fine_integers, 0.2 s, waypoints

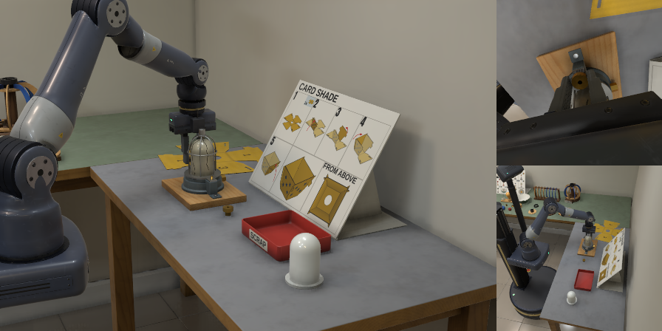R 502 285 79, 0 -1 -100, 100 8 0, 27. Camera -24 -1437 632, 35 89 -30, 93 -37 0
50243,28456,7936,21314,23021,-74,2705

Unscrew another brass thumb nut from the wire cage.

50401,29468,7893,21319,23076,-149,2614
